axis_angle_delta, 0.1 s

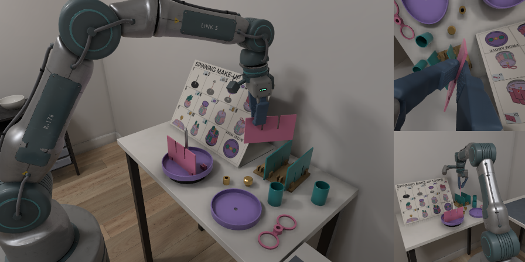R 642 -137 1001, 13 -6 -99, 47 88 1, 3. Base. Camera 98 -618 1370, 49 72 -49, 82 -57 -2

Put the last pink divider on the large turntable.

position: -2.8 4.1 0.5; rotation: 0.02 0.01 -1.00 13.0; gripper: 0.0
base: 0.0 0.0 0.0
